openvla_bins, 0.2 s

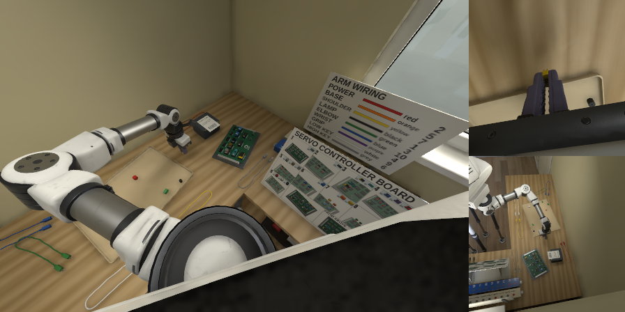R -247 -26 765, 0 58 82, 81 48 -34, 7. Base. Head -15 55. Camera 688, 0 -57 -82

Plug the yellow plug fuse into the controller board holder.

168 109 141 128 123 121 1 128 128 128 128 128
